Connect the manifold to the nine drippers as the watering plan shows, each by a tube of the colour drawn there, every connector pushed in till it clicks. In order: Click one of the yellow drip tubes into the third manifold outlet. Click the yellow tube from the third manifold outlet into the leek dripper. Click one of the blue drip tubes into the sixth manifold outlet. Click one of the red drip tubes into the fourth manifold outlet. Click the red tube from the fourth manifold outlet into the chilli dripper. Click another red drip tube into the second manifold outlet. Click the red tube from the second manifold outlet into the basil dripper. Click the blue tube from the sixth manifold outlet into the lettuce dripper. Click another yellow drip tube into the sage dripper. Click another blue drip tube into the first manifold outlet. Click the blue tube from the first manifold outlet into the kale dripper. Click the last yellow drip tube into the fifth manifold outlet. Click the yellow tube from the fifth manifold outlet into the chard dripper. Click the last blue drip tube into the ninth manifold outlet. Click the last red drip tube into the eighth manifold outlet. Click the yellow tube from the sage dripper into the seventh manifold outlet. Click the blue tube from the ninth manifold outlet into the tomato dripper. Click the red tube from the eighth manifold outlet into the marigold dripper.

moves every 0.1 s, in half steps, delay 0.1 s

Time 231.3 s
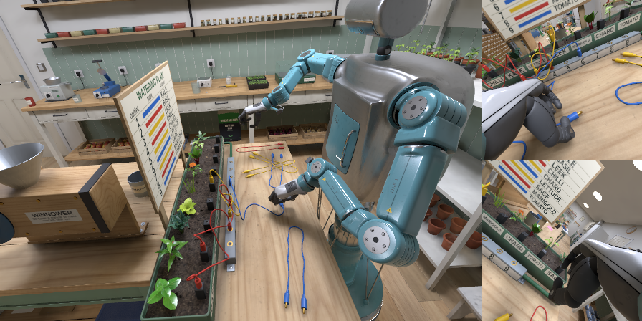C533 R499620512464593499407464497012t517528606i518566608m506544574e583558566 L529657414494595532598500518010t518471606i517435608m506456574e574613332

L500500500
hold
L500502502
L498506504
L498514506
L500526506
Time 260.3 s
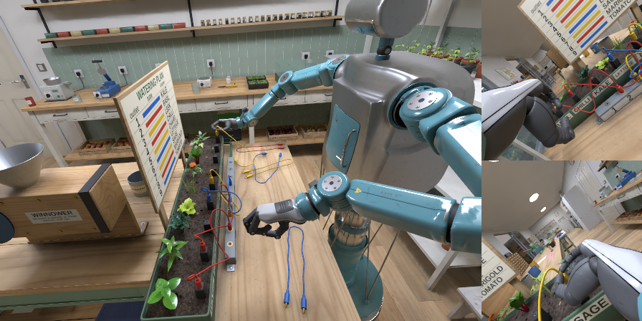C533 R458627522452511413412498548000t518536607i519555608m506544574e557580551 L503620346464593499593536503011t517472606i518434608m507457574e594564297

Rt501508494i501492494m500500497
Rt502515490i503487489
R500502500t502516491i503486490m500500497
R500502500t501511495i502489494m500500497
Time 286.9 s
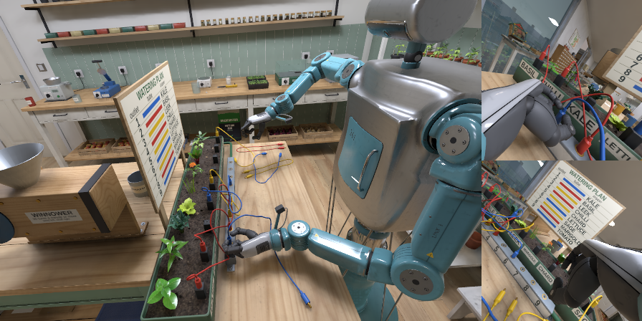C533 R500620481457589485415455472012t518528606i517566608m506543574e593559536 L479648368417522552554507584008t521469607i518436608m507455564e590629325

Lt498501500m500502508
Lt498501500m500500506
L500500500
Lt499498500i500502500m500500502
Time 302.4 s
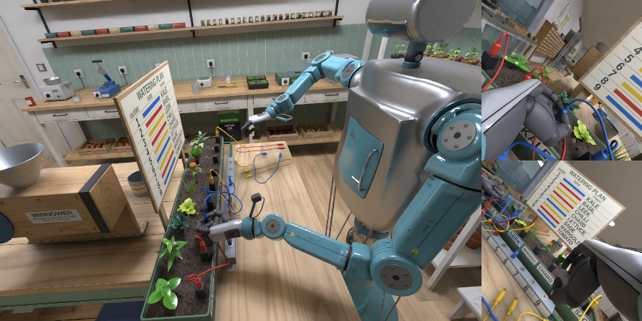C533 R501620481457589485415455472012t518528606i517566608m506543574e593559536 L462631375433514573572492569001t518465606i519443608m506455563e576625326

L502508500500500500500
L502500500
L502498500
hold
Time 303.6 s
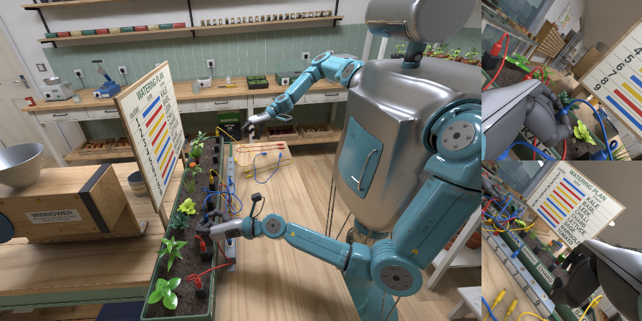C533 R500620481457589485415455472012t518528606i517566608m506543574e593558536 L462631375433514573572492569004t518467606i518439608m506456570e577625325

L500490500502502510500t500505500i499497500m500500502
L500486502502500514500m500500502e511508522
L502486500502500514500t500499500m500500502
L502488500502500512500m500500502
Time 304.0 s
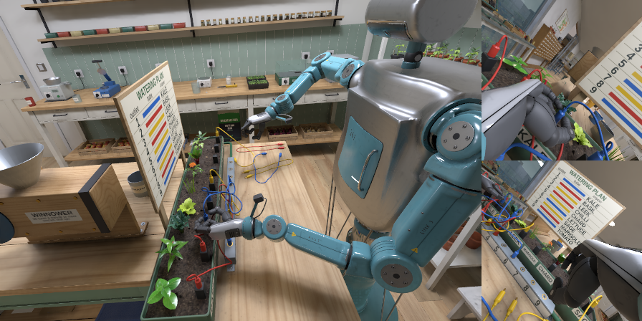C533 R500620481457589485415455472012t518528606i517566608m506543574e593558536 L462628375432508573573497568010t518472606i518436608m506457573e578626328

hold
hold
hold
L500502498t500498500i500503500
L498504498t500498499i500502499
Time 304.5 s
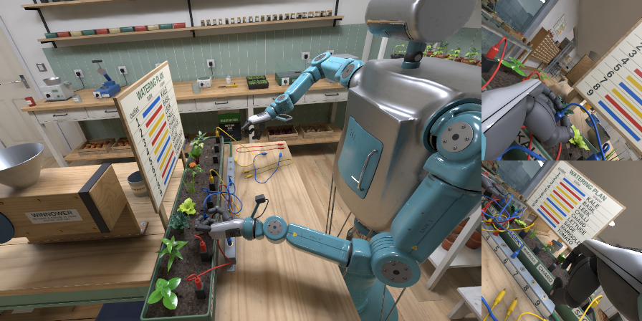C533 R500620481457589485415455472012t518528606i517566608m506543574e593558536 L462627375432505573573500568009t518470607i518436608m506457574e580627331

Lt500493497i501507497m500500498
L500500500t500497500i501504500m499500500
Lt500498501i500503502m500500501
Lt500499501i500503502
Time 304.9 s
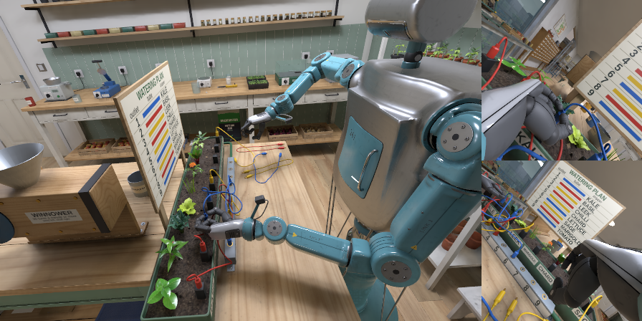C533 R500620481457589485415455472012t518528606i517566608m506543574e593558536 L462627375432505573573500568001t518466606i519441607m506457573e580627332

Lt500498500i500505500
Lt500497500i501506500
Lt500501500i500501499
Lt501494496i502506495m500500498
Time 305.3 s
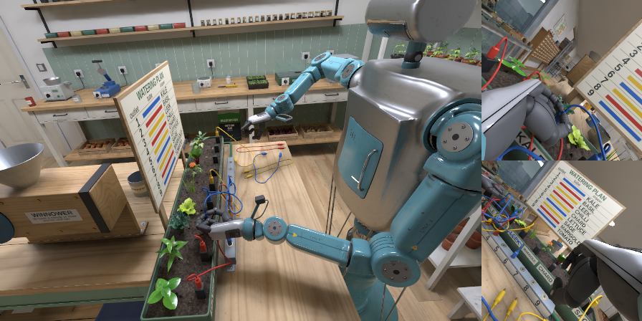C533 R500620481457589485415455472012t518528606i517566608m506543574e593558536 L462627375432505573573500568000t518464607i519445609m507457574e580627331

Lt501487492i502512491m500500497
Lt502484490i503515490m500500497
Lt501488493i501512493m500500497
Lt500490495i500510495m500500497
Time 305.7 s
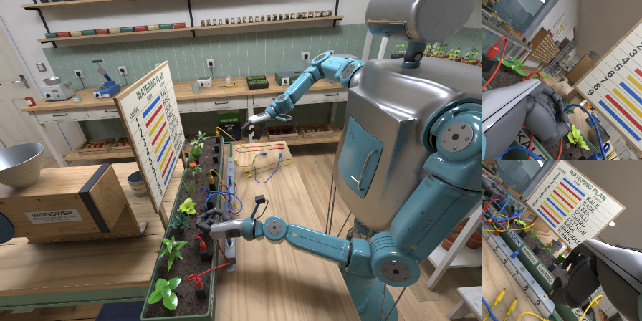C533 R500620481457589485415455472012t518528606i517566608m506543574e593558536 L462627375432505573573500568000t519462605i520446607m507457571e580627332

Lt501489495i502511494m500500497
Lt501487493i502513492m500500497
Lt502482490i503516489m500500497
L500510498t503479486i505520485m500500497
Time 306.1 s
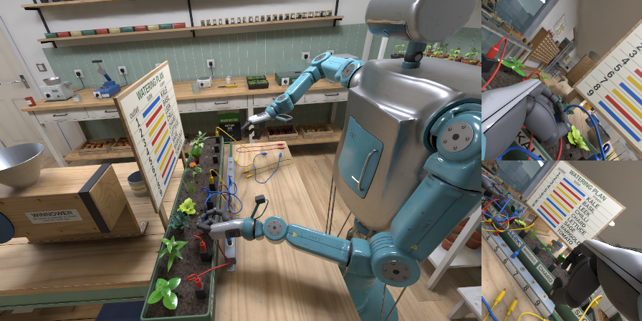C533 R501620481457589485415455472012t518528606i517566608m506543574e593558536 L462627375432505573573500568000t518462606i519447608m507457567e580627332

L500516498t503478485i505520484m500500497
L500524498i505521484
L500530496m500499498
L500536496
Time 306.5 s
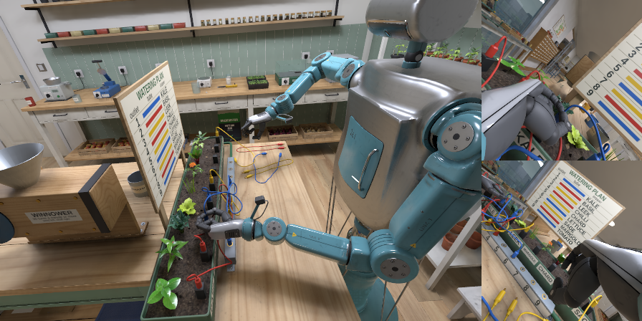C533 R501620481457589485415455472012t518528606i517566608m506543574e593558536 L462628375432504573573500568000t519462606i519447608m507456564e580627335

L500534494
L500540496498500496500
L500546494
L502548494
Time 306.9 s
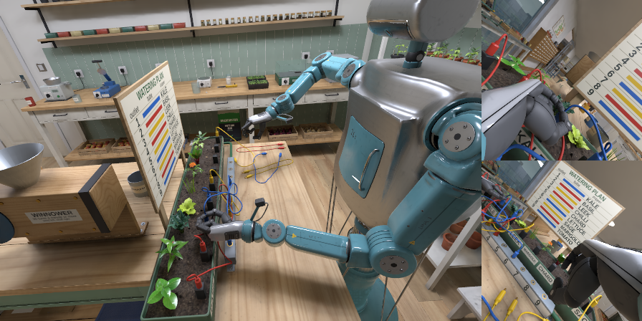C533 R501620481457589485416455472012t518528606i517566608m506543574e593558536 L462628375433503574574501567000t519462606i519447608m507456563e580628337

hold
hold
L502546496
L500534496
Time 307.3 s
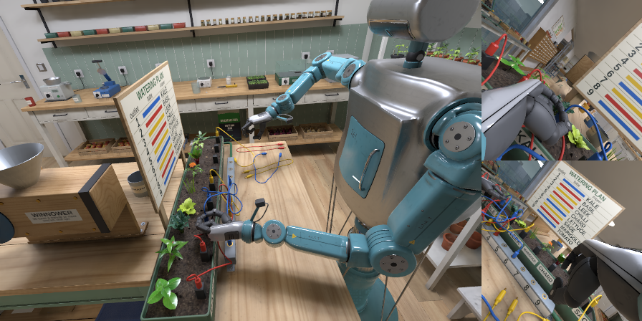C533 R501620481457589485415455472012t518528606i517566608m506543574e593559536 L462629375433503574574502567000t519462606i519447608m507456563e580628337

L500522496
L500508498
L500498500
L500496500
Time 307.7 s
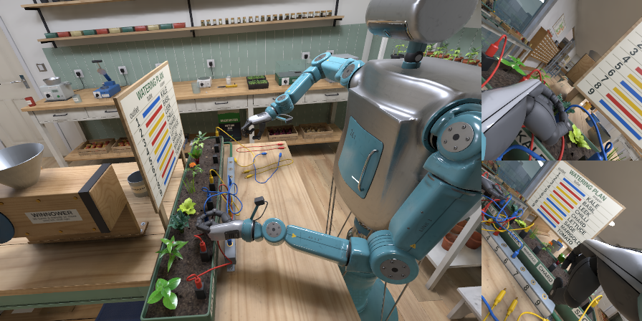C533 R501620481457589485415455472012t518528606i517566608m506543574e593559536 L462628375432505573574500568000t519462606i519447608m507456563e580627333

hold
L500496500t502481488i504518487m500499499
Lt501485491i503515490m500499498
Lt501489494i503511493
Li502511493
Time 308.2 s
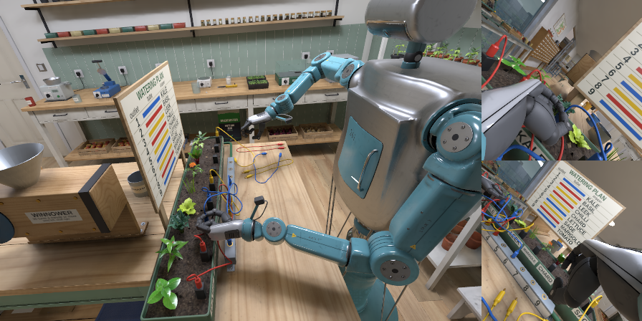C533 R500620481457589485415455472012t518528606i517566608m506543574e593558536 L462628375432505573573500568000t518462606i519447608m507455562e580627332

L500496500m500500501
hold
L500494502
hold
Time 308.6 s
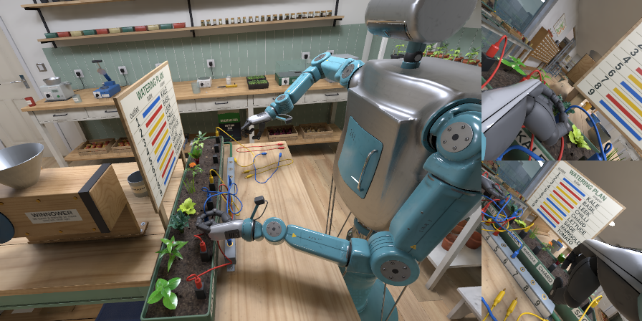C533 R500620481457589485415455472012t518528606i517566608m506543574e593558536 L462628375432505573573500568000t517462606i520447609m507455562e580627332

hold
Lt502486492i502513491
Rt499495500i499505499 Lt502488493i501511492m500501501
Rt499490501i499511499 Lt502494497i501504496m500501505
Rt497485505i498515505 Lt501502500i499495499m500501508
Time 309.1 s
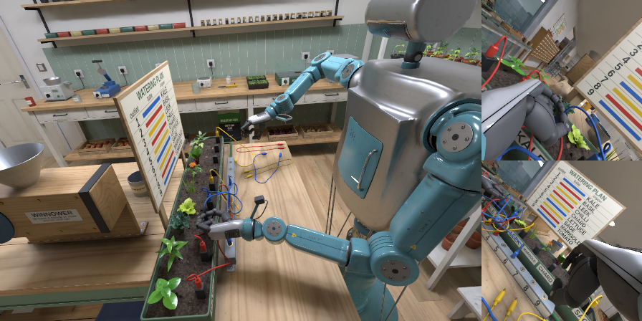C533 R500620481457589485415455472016t517525607i517569608m506543574e593558536 L462628375432505573574500568000t516462606i520447608m507455563e580627332

Rt497486509i498514510 Lt501505501i498492500m499499508
Rt498491508 Lt501506501i498492500m499500506
Ri500504504 Lt501504500i499495500m500501504
Rt500498502 Li499499500m500500502
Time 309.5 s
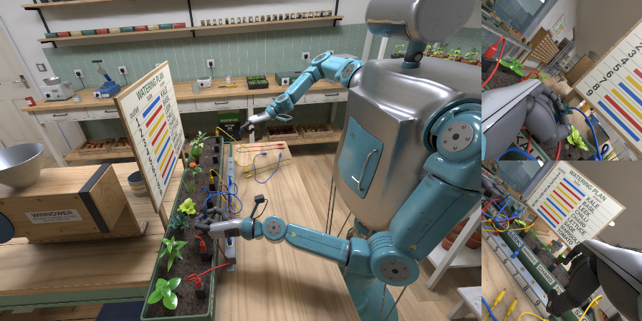C533 R500620481457589485415455472039t514510616i515585617m506543574e593558536 L462627375432505574574500568004t517467607i518439608m506456572e579627332

L500504500m500500501
R502506492t501500500 L504496494t499505500i499496500
R507516480500502496500t501500500 L512480486
R507526468500510486500 L525462473e506488432
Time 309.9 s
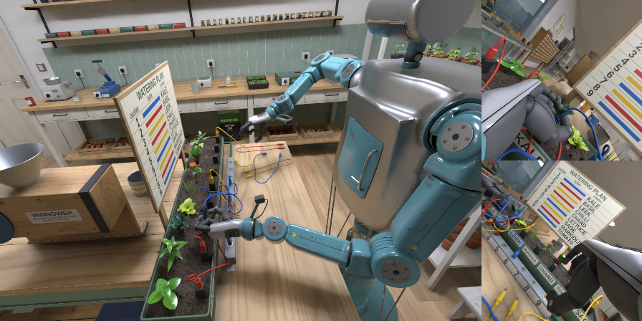C533 R501621480458589485415455472041t515509617i515585618m506543574e593559536 L462626374432505573573500568009t517470606i518436608m506456574e579627331

R503534464501524470500 L535444459t500501500e509480410
R501542464501534456500 L543434449496500508500e524482417
R503550466500538446500 L550430441489500522500
R503552472500540440500 L554428436481498535500
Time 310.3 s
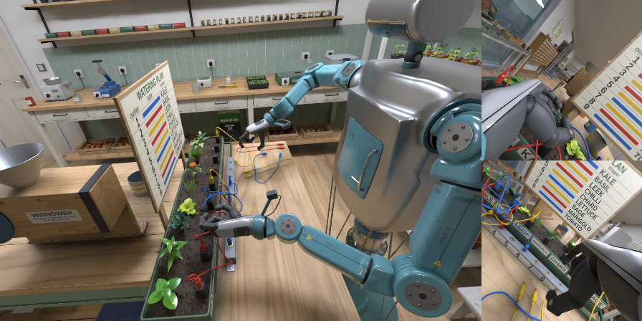C533 R502629473479597491403478489041t515509617i515585618m506543574e585569534 L470614365432504573573504568012t517472606i517434608m506456574e582624315

R501554476502542440500 L556430432475496543500e579524520
R499554480502540442500 L558440426471492543500e583528542
R498556486501536448500 L560450418467488537500
R500552490501528460500 L565462412463484527500
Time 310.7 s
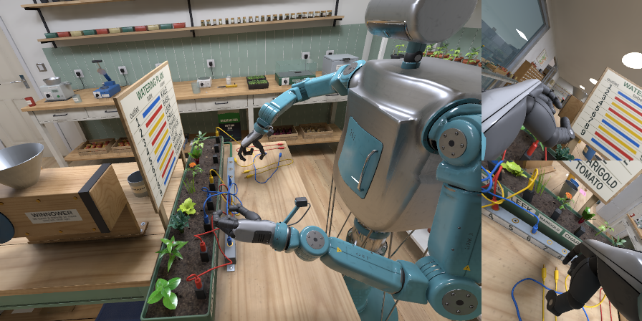C533 R504641468519598491404520518041t515508617i515585618m506543574e568582524 L483600350429498570564538567012t517472606i517434608m506456574e598627314

R500546494503518476500 L567474404464480513500
R500534498502508490500 L567492404466480495500
L563512406467482479500
R500504500500502500500 L552534419469484465500
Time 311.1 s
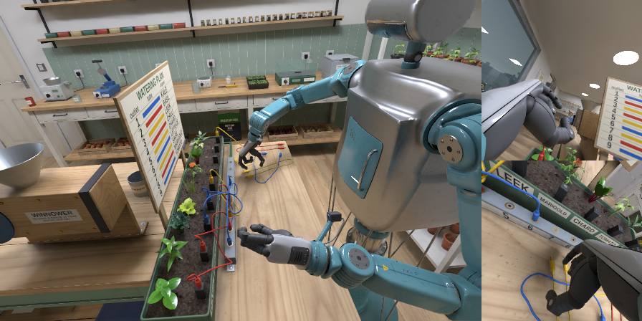C533 R504649467534594489411535529041t515509617i515585618m506543574e561588517 L496596329420513559554558561012t517472606i517434608m506456574e614622306

L540558437471488455500
L525572455475490451500e495360388
L513576470479494453500e466382417
L504566484483496462500e456416447
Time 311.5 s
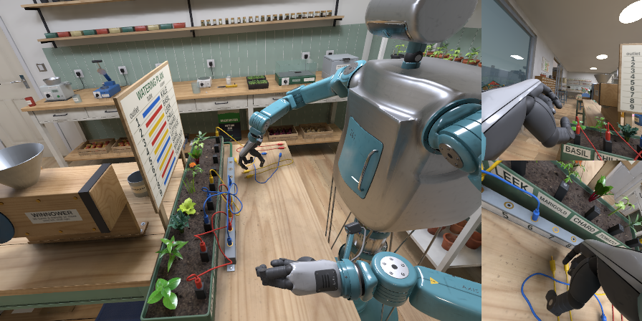C533 R504650466533594489411535530041t515508617i515585618m506543574e561588517 L504610317426548547567550555012t517472606i517434608m506456574e622595278

L502552492489498472500e459446469
L502532496493498482500
L500514498
hold
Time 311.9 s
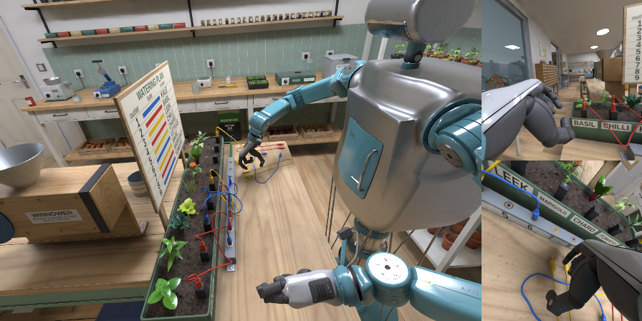C533 R504650467533594489411535530041t515508617i515585618m506543574e561588517 L505620315436564541575541552012t517472606i517434608m506456574e614582270

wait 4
L500502500
L500504500
hold
hold
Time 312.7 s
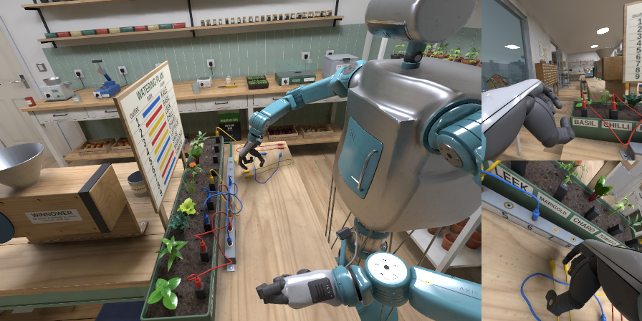C533 R504649467533594489411535530041t515508617i515585618m506543574e561588517 L505620315436565541575541552012t517472606i517434608m506456574e613582270

hold
R500518500
R498536498
R498538498
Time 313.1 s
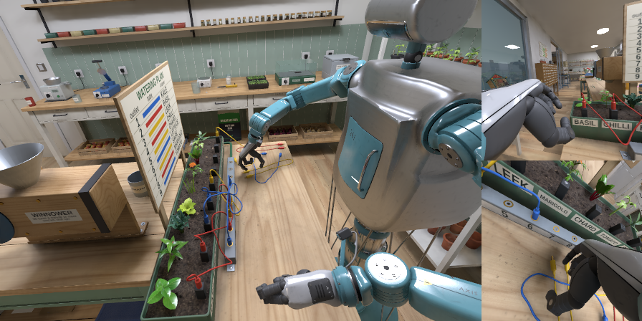C533 R504652466533594489411535530041t515508617i515585618m506543574e561589517 L505620315436565541575541552012t517472606i517434608m506456574e613582270

R500530500e498504496
R500518500
R500510498
R502504490
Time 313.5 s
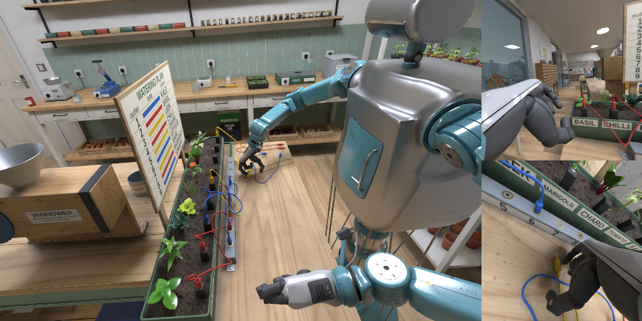C533 R504658466533594489411535530041t515508617i515585618m506543574e561590516 L505620315436565541575541552012t517472606i517434608m506456574e613582270

R503502482
R503500478
R503500478
R503500478
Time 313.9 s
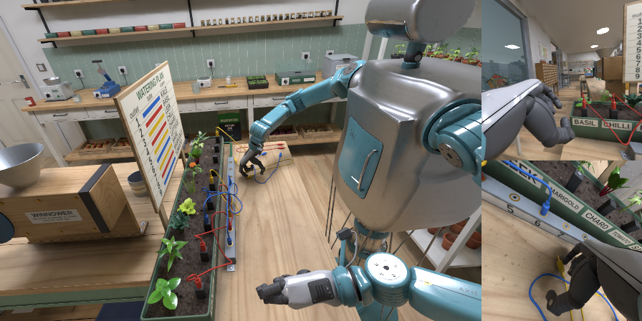C533 R504658463533594489411535530041t515508617i515585618m506543574e560592514 L505620315436565541575541552012t517472606i517434608m506456574e613582270

R503500478
R503500480
R503500480
hold
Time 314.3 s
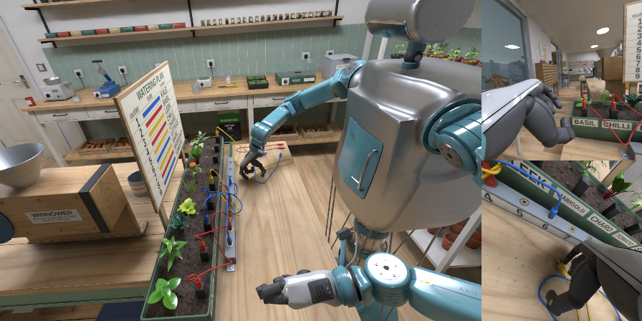C533 R505658458533594489411535530041t515508617i515585618m506543574e559593512 L505620315436565541575541552012t517472606i517434608m506456574e613582270

R500498496
R500486502
R500472506
R500460506
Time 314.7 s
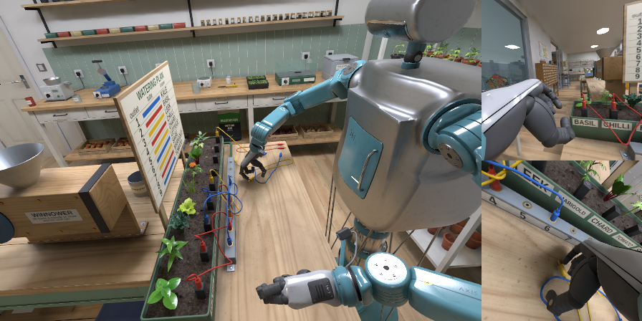C533 R505656457533594489411535530041t515508617i515585618m506543574e558593511 L505620315436565541575541552012t517472606i517434608m506456574e613582270

R500456502
R500470500
R500490500
hold
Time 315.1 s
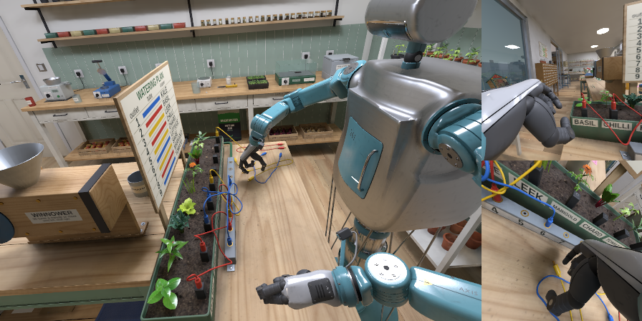C533 R505649458533594489411535530041t515508617i515585618m506543574e558590513 L505620315436565541575541552012t517472606i517434608m506456574e613582270

hold
R496496506500502502500t500505493i500494492
R492496514498506508500t501511490i501489490
R494502516495518518500t501511491i501489492
R498512514493528528500t501509495i501490497
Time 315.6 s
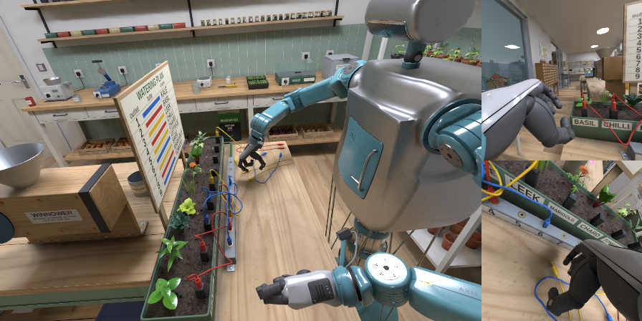C533 R504648459531594488411533531031t516514611i515578611m506543574e558590514 L505620315436565541575541552012t517472606i517434608m506456574e613582270

R500518514493538536500t501508498i501494499
R502522512491542542500t501508500i501495500
R504522508491540540500t500503501i500499500
R504522504493536534500t500500499i501494498m500500499e528526497
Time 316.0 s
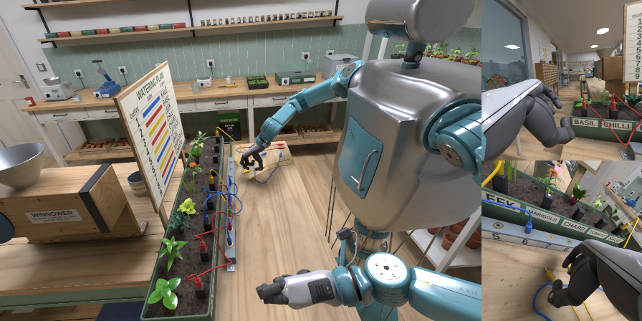C533 R503652462502598479416513552016t517525606i517569608m506543574e567593518 L505620315436565541575541552012t517472606i517434608m506456574e613582270

R500522502495526526500t500497500i500498500m499500500e516522492
R500520502498516516500t500502500i500498501 L500500500
R500514502t501505499i501496499m500500499
R500504500500502502500t502515494i503485493m501500497
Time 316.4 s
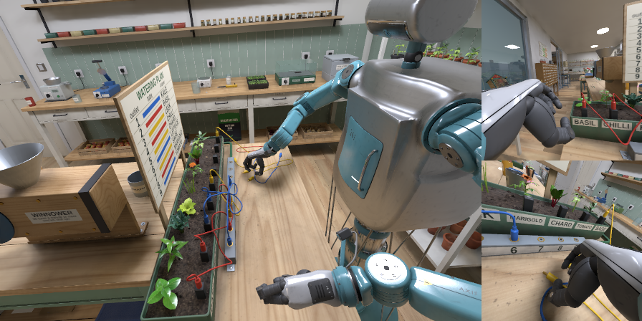C533 R502656462479595476427501568014t517526607i517566608m506543574e571598517 L505620315436565541575541552012t517472606i517434608m506456574e613582270

Rt500501499i500499499m500500501
R500500500t500497502i499505503m500500502
hold
R496500496
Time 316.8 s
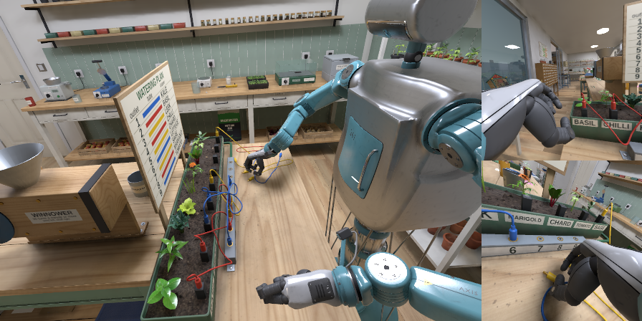C533 R502657462478595477427500569006t518532605i518561606m506543574e571599516 L505620315436565541575541552012t517472606i517434608m506456574e613582270

R490502490500502500500
R484508484500504500500
R483514481500504500500
R486524486500504500500
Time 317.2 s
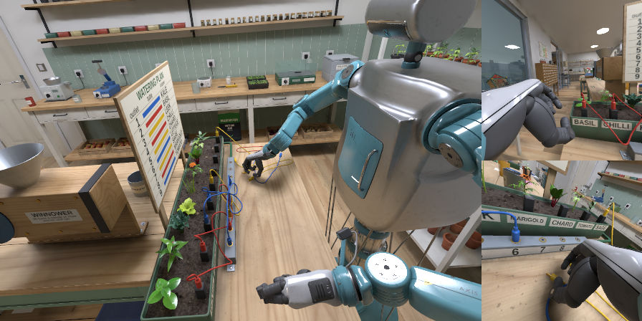C533 R500657460477595477428500570010t518529607i518565608m506543574e570600514 L505620315436565541575541552012t517472606i517434608m506456574e613582270

R490528492
R496526496
R500520498
R506510504
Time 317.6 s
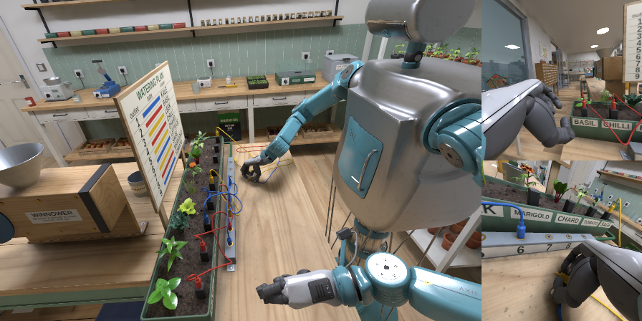C533 R498663458477595477429500571010t518529607i518565608m506543574e568604510 L505620315436565541575541552012t517472606i517434608m506456574e613582270

R510502510
R512502512
R510502512
R510502512
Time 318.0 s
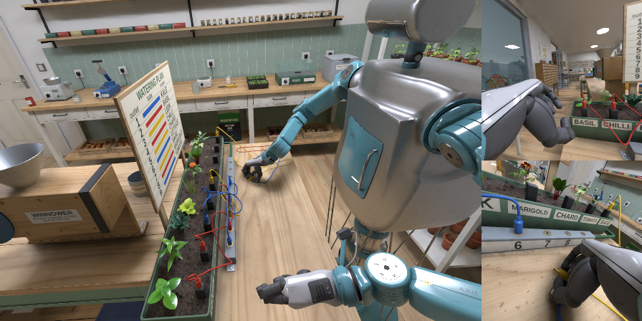C533 R500664460477595477429500571010t518529607i518565608m506543574e570604511 L505620315436565541575541552012t517472606i517434608m506456574e613582270

R510500510
hold
R502500502t500503500i500497500
Rt499505500i500495500
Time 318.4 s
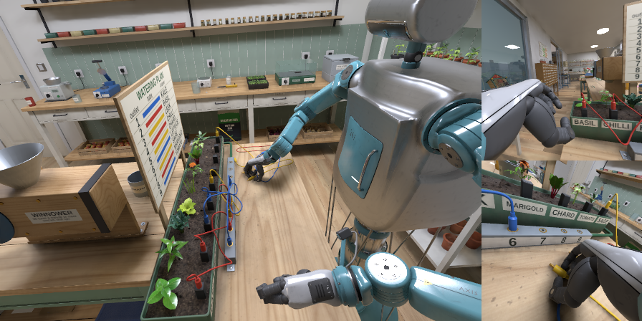C533 R502664462477595477429500571010t518529607i518565608m506543574e572603513 L505620315436565541575541552012t517472606i517434608m506456574e613582270

R498500500t500505500i501494500
Ri501494500
Rt500500499i500499499
Rt501505496i501492495m500500498
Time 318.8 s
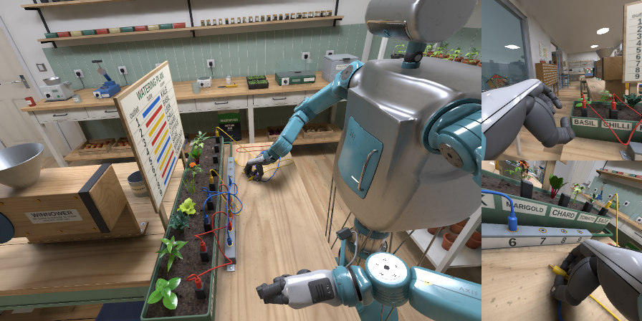C533 R501664462477595477429500571003t518533607i519559609m506543574e572603513 L505620315436565541575541552012t517472606i517434608m506456574e613582270

Rt502514492i503486491m500500497
Rt502519489i504482488m500500497
Rt502518490i504483489m500500497
Rm500500497
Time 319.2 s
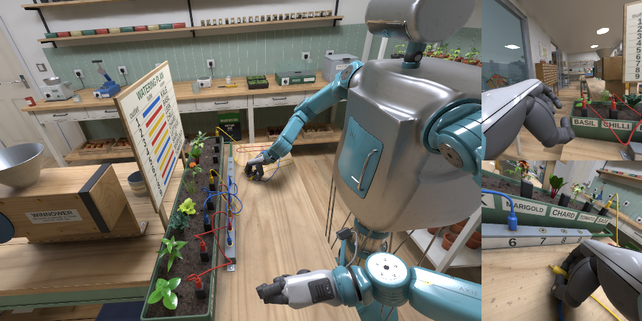C533 R501664462477595477429500571001t518535605i519557607m506543572e572603513 L505620315436565541575541552012t517472606i517434608m506456574e613582270

Ri504483489m500500497
R500490500t503522486i505478485m500500497
R500474498502498502500t503523485i505477484m500500497
R500458496512488504500t503524485m500500497e490482510
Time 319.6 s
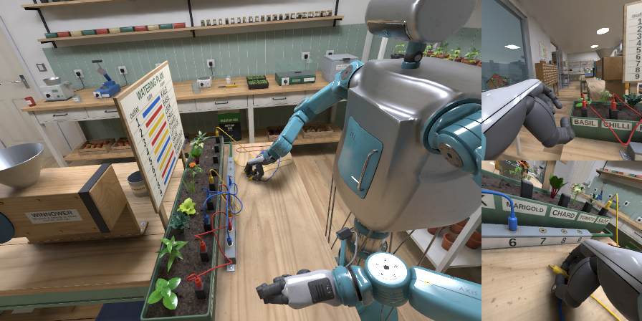C533 R501664462477595477429500571000t518535605i519557607m506544568e572603513 L505620315436565541575541552012t517472606i517434608m506456574e613582270

R500446492526474511500t503524484i505476483m500500497
R498442484538464515500
R499444478543456519500
R499448474547452521500t503525483i505476481m500501499
